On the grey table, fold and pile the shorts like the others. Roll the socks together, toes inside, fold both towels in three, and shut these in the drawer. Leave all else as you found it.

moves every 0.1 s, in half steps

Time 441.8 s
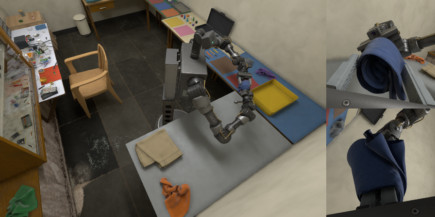C556 R670742468519499598424436514004e608766368 L671742471481500402402500519070e649725594

L500498500500500500496
hold
L499500499500500500496
hold
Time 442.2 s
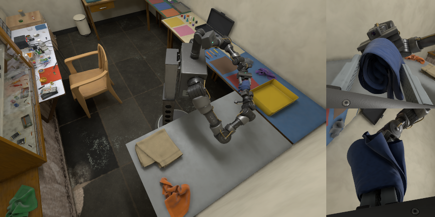C556 R670742468519499598424436514004e608766368 L671741471481500402402500519062e649725594

L500500500500500500496
hold
L500500500500500500496
hold
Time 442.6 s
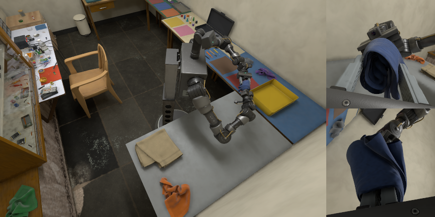C556 R670742468519499598424436514004e608766368 L671741471481500402402500519054e649725594

L499500501500500500496
hold
L500500500500500500496
hold
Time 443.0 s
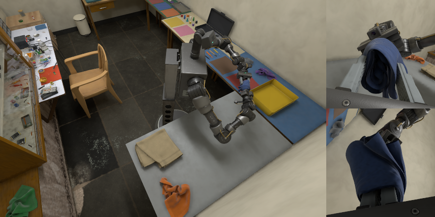C556 R670742468519499598424436514004e608766368 L671742471481500402402500519046e649725594

L499500499500500500496
hold
L500498500500500500496
hold
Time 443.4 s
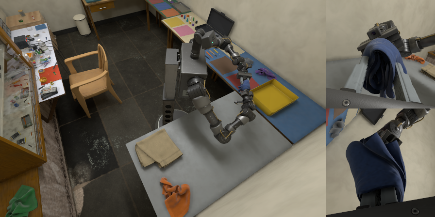C556 R670742468519499598424436514004e608766368 L671742471482500402402500518039e649725594

L500500500500502500496
hold
L499500499500500500496
hold
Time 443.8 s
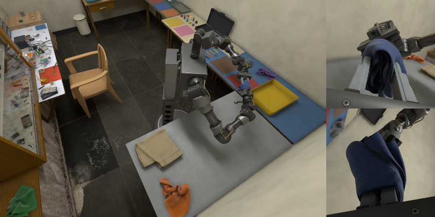C556 R670742468519499598424436514004e608766368 L671742471481500402402500519032e649725594

L500500500500500500496
L500500500
L499500499500500500496
hold
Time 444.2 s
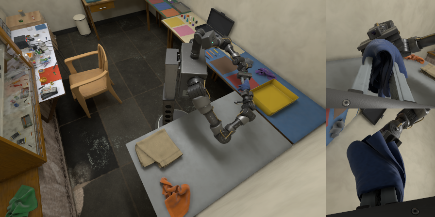C556 R670742468519499598424436514004e608766368 L671742471481500402402500519027e649725594

L499498499499500499496
hold
L499500499500500500496
hold
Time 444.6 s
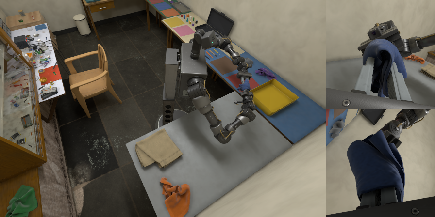C556 R670742468519499598424436514004e608766368 L671741471481500402402500519022e649726594

L497500497500500500496
hold
L497500497500502500496
hold
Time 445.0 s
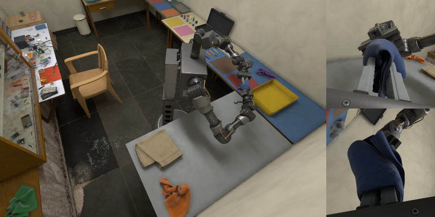C556 R670742468518499598424436514004e608766368 L671742471481500402402500519019e649725594

hold
hold
L496498496499500499496
hold
hold
L497500497
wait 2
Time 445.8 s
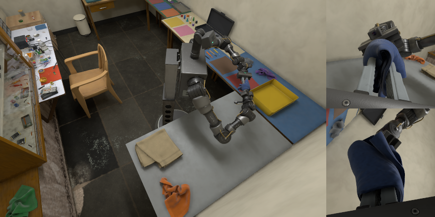C556 R670742468518499598424436514004e608766368 L671741471482500402402500518018e649726594

L496500496500502500506
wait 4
R501498501501500501510 L497500497500500500504
R501498501501500501505
R500498500 L496500496500500500504
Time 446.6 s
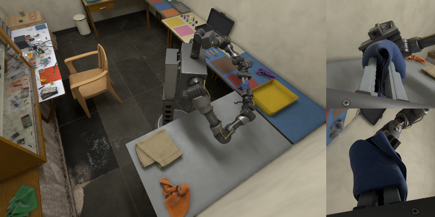C556 R670742468518499598425436513012e608766368 L671742471482500402402500518014e649726594

R501500499 L496500496500502500504
R501500499
R501500499 L497500497500502500504
R501498499
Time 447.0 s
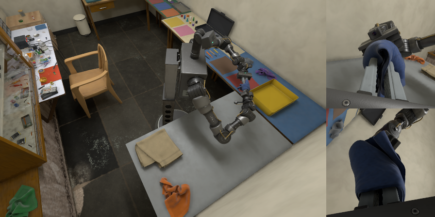C556 R670742467518499598425436513007e607766367 L671742471482500402402500518013e649726594

R501498499
R500498494
R500500492 L497500500
R500500489 L497500500
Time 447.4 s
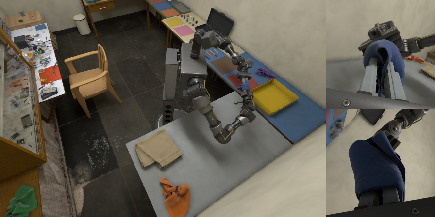C556 R669742467518499598425436513007e607766367 L671741471481500402402500519012e649726594

R500498489
R500498489
R500498489
R500498486 L500500503501500499504
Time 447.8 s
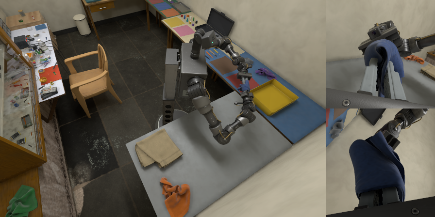C556 R669742465518499598425435513007e606765366 L671741470481500402402500519012e649726594

R500498486
R500500486 L500500503500500500500
R500500486
hold
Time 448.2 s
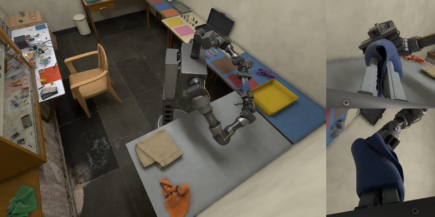C556 R669742463518499598425435513007e605765365 L671741470481500402402500519012e649726593

hold
R500498494
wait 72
L500500500
hold
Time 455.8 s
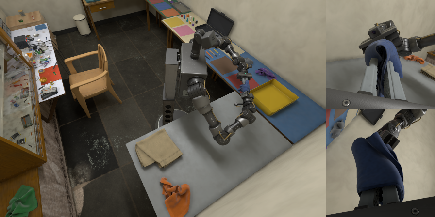C556 R669742463518499598425435513007e605765364 L670741470481500402402500519012e649726593

hold
hold
hold
L500500500
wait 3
L500500503500500500518
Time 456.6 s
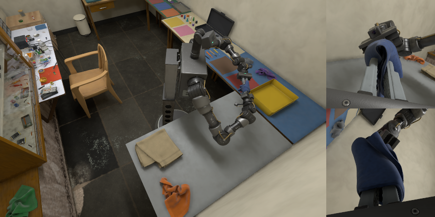C556 R669742462518499598425435513007e605765364 L670741469481500402402500519012e649726593

hold
hold
hold
hold
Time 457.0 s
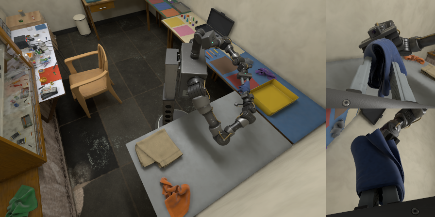C556 R669742462518499598425435513007e605765364 L671741470481500402402500519030e649726593

hold
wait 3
R500500506 L500500503
R502500510 L500500508
R503500514 L500500511
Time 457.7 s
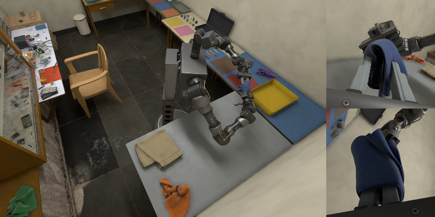C556 R669742463518499598425436513007e605765365 L671741470481500402402500519030e649726594

R503500517 L502500510
R503498517
R503498514 L500500503
R503500514 L500500503
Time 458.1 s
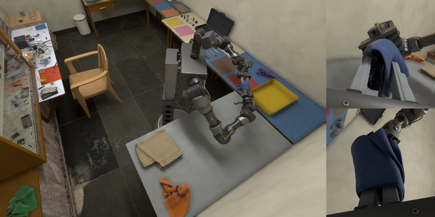C556 R670742466518499598425436513007e607766367 L671742472481500402402500519030e649726595

R502500516 L500500503
R502500513
hold
hold
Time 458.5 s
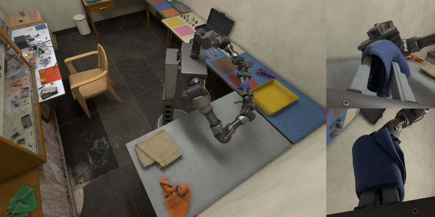C556 R670742468518499598425436513008e608766368 L671742472481500402402500519030e648726595

hold
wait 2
R500500500500500494511
R500500500497500489500
R500500500497502483500
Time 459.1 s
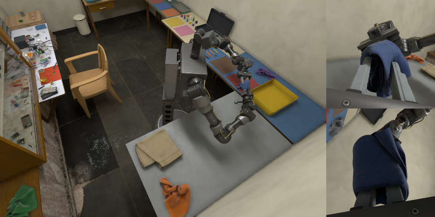C556 R670742468518499598422440514016e608766368 L671742472481500402402500519030e648726595

R499498501495502479500
R499498501495500476500
R500498500496500475500 L499498501
R500500500496500475500
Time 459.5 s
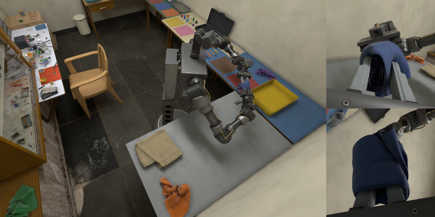C556 R670742468519498598414452516016e608766367 L671741472481500402402500519030e648726595

R500500500495502476500 L500500500
R500498500495502476500
R500498500495500476500
R500498500497500480500
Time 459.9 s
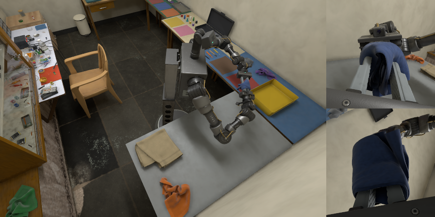C556 R670742468519498598406469517017e608765367 L671741472481500402402500519030e648726595

R500500500497500486500
R500500500500500492500
hold
hold
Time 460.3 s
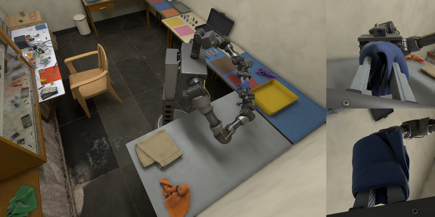C556 R670742468519498598405474518017e608765367 L671742472481500402402500519030e648726595

hold
R499500501
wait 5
R500500500500500500494
hold
R500500500500500500497
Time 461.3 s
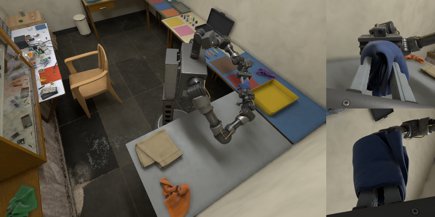C556 R670742468519498598405474518007e608765367 L671742472481500402402500519030e648726595

hold
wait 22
L498500496500500500506
L498500490
L497500486
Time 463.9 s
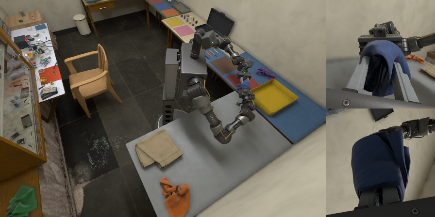C556 R670742468519498598405474518007e608765367 L671742471481500402402500519036e649726594

L497500489
L498500493
R499498501
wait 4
L499500499500500500464
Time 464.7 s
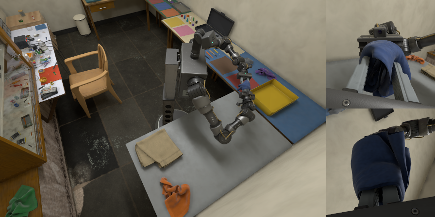C556 R670742468519498598405474518007e608765366 L671742470481500402402500519036e649726593

hold
hold
hold
hold
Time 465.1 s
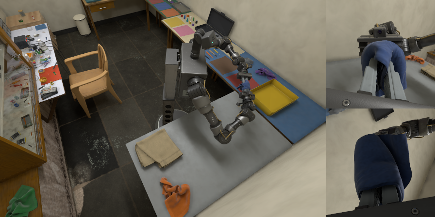C556 R670742468519498598405474518006e607765366 L671741470481500402402500519012e649726594

hold
hold
hold
hold
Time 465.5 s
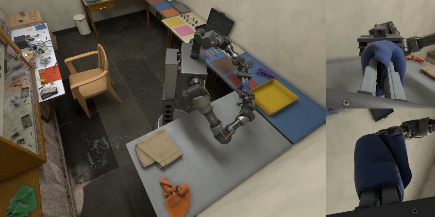C556 R670742468519498598405474518006e607765366 L671741470481500402402500519012e649726593

hold
hold
hold
hold
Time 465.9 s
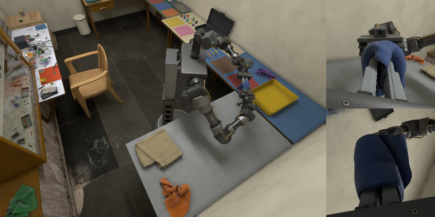C556 R670742468519498598405474518006e607765366 L671741470481500402402500519012e649726593

hold
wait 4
R500500503497500486500
R500500503493500472500
R499498501493502463500
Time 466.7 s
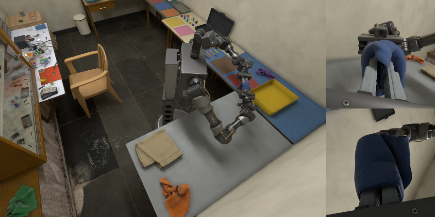C556 R670742468519498598403483518006e608764366 L671742470481500402402500519012e649726593

R499498501492502462500
R499498501492500462500
R499498501492500462500
R499500501493500461500
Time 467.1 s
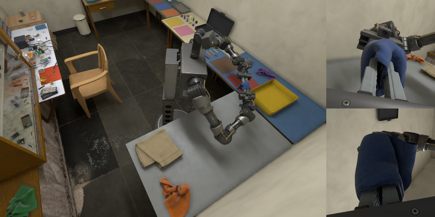C556 R670742467519498598403512519007e607763365 L670742470481500402402500519012e649726593

R499500501493500461500
R500498500493502461500
R500498500492502462500
R500498500492502462500
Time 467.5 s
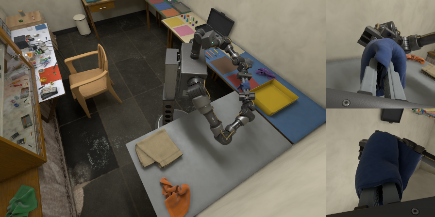C556 R670742467519498598409538518008e607763364 L671742470481500402402500519012e649726593

R500498500492500462500
R499500499493500463500
R499500499492500462500
R501500499492502462500
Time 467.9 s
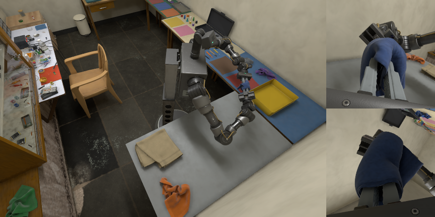C556 R670742467519498598422560516008e607762363 L671742470481500402402500519012e649726593

R501498499493502461500
R501498499493502461500
R501498499495502465500
R500498500496500477500
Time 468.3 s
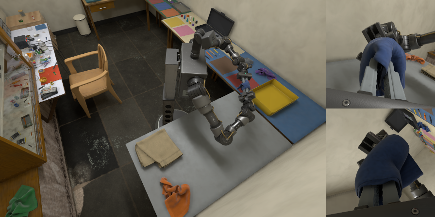C556 R670742466519498598439578514007e607761362 L670741470481500402402501519012e649726593

R500498500498500490500
R500498500
hold
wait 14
R500498497498500493500
